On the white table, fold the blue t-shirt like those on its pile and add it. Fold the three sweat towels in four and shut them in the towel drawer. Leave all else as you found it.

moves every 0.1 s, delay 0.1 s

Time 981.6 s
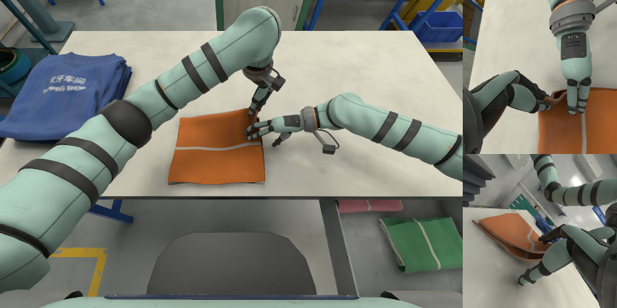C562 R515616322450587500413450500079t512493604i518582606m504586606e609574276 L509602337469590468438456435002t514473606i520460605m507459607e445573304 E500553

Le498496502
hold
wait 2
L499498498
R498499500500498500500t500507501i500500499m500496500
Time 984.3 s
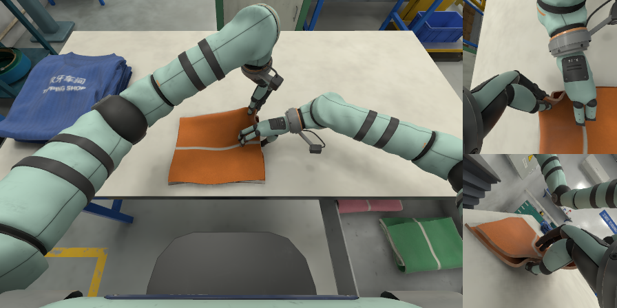C562 R507617319450587495414450491035t513516605i518563606m504563605e603577281 L509601337469590469437456436002t514473606i520460605m507459607e443571305 E500553

R502500493500501500500t501517496i500490498m500493498
R502500492t501515496i500491498m500493499e504497497
R502500492500501500500t500494502i500503501m500502501
R502500492t500496502i500501501m500501501
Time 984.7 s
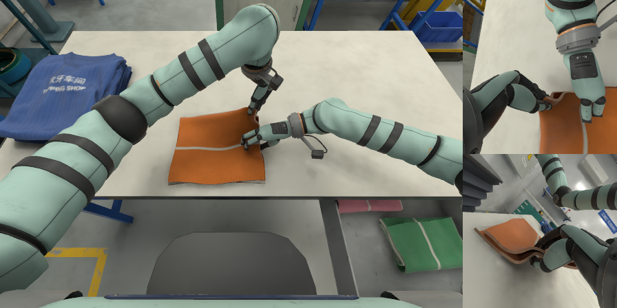C562 R508618317450587496414450493013t513530601i518554604m504557604e605577279 L508601337469590469437456436002t514473606i520459605m507459607e443571305 E500553

R501500491500501500500t500500501i500499500m500499500
R500499492t500503500i500497500m500498500
R499499492500501500500t499493501i500504501m500501501
R499499492500502500500
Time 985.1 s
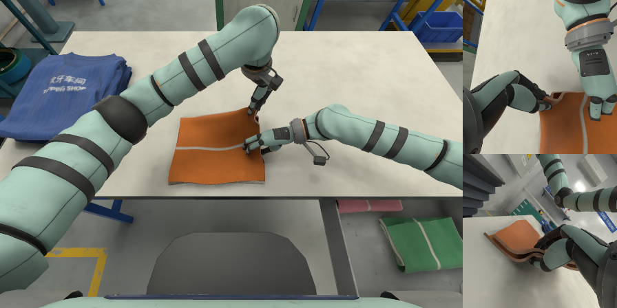C562 R509619314450587496414450494015t513528603i518554604m504557604e608577277 L508601337469590469437456436002t514473606i520459605m507459607e443571305 E500553

R499499494
hold
hold
R499498496500501500500
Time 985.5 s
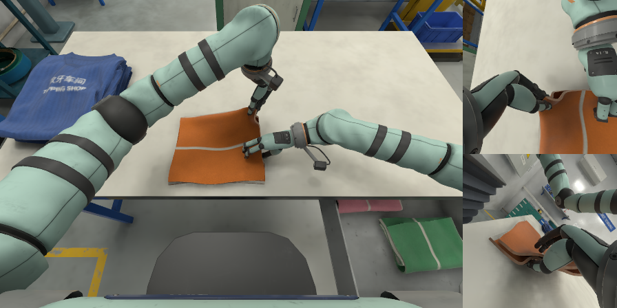C562 R509619312450587497414450496027t512520604i518559605m504559605e609577275 L508601337469590469437456436002t514473606i520459605m507459607e443571305 E500553

R499498492500502500500
R500499490
R500499491500501500500
R499499491500501500500
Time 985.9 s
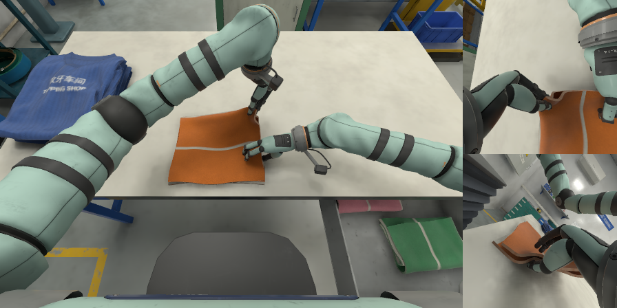C562 R509619309450586498414450497027t512519604i518559605m504559605e610576274 L508601337469590469437456436002t514473606i520459605m507459607e443571305 E500553

R499499490500501500500
R499498490
R499498491500501500500
R499499491
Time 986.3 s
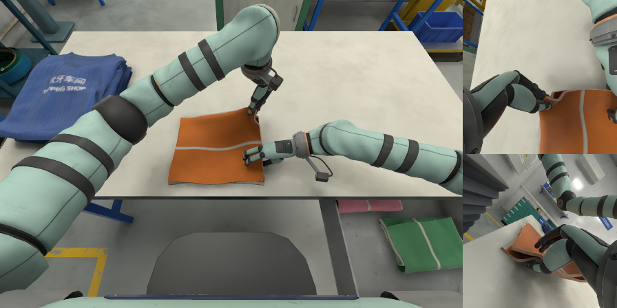C562 R509619305450586499414450499027t512519604i518559605m504559605e612575272 L508601337469590469437456436002t514473606i520459605m507459607e443571305 E500553

R499499491500501500500
R499499494
hold
hold
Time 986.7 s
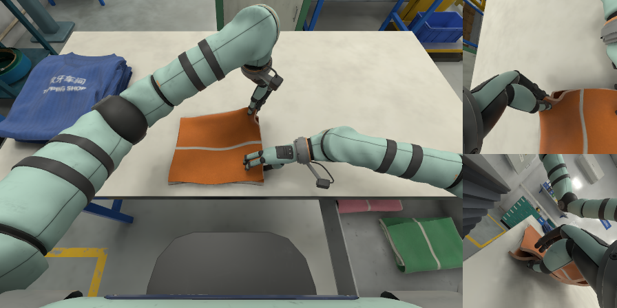C562 R509619302450586500414450500027t512519604i518559605m504559605e613575271 L508601337469590469437456436002t514473606i520459605m507459607e443571305 E500553

hold
Rt501505500i500495500m500495500
hold
Ri500495500m500495500
Rt500504500i500494500m500495500
Ri500495500m500495500
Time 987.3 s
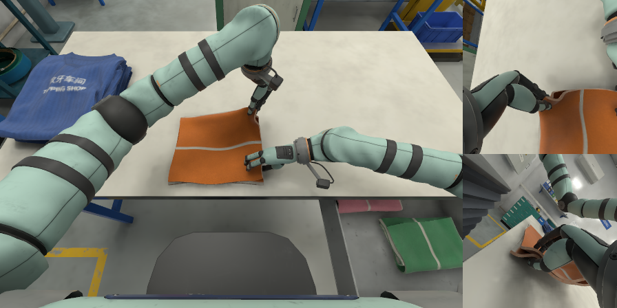C562 R509619302450586500414450500019t513524604i518555605m504555605e613575271 L508601337469590469437456436002t514473606i520459605m507459607e443571305 E500553

Rt500503500i500494500m500495500
Rt500503500i500494500m500494500
Rt500504500i500494500m500495500
Ri500494500m500494500
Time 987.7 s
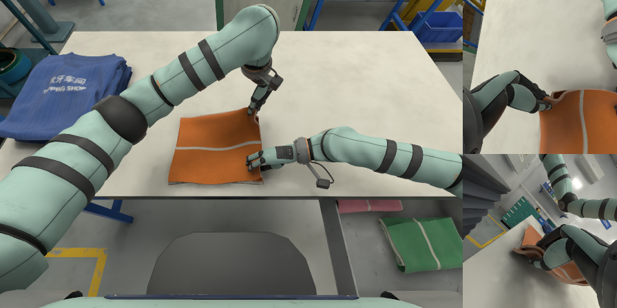C562 R509619302450586500414450500009t513527604i518548606m504549606e613575271 L508601337469590469437456436002t514473606i520459605m507459607e443571305 E500553

Rt500504500i500493499m500494499
Rt500505500i500493498m500494499
Rt500506500m500494499
Rt500504499i500496499m500498499
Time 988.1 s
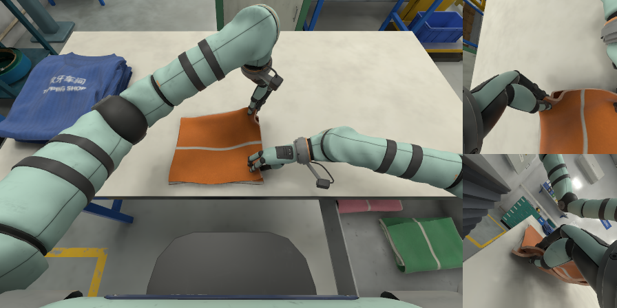C562 R509619302450586500414450500004t513527605i518544606m504544606e613575271 L508601337469590469437456436002t514473606i520459605m507459607e443571305 E500553

Rt501511497i499492497m500496498
Rt502517494i498488495m500494496
Rt502521492i498486494m500492496
hold
hold
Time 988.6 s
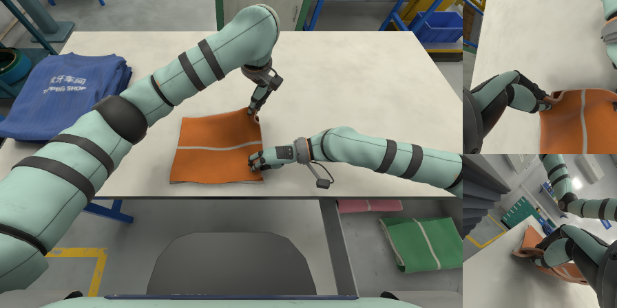C562 R509619302450586500414450500001t511528605i516542605m502542606e613575271 L508601337469590469437456436002t514473606i520459605m507459607e443571305 E500553

hold
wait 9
R498495499500500498500 L498498499501502499500
R497491499500500496500 L497498499501503499500
R495487499501500494500 L495497499501505498500
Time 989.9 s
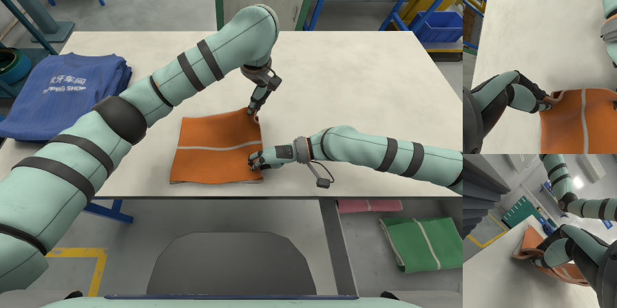C562 R509618302451587500413451500001t511528605i515542605m502542606e613574272 L508601337470590470435457437002t514473606i520459605m507459607e443572305 E500553

R493485499500500492500 L494496499502506498500
R491483499500500491500e491465526 L493496499502507497500
R489481498500500490500e488464527 L492496500502508497500
R489481499500500490500e486469524 L491496500503509497500
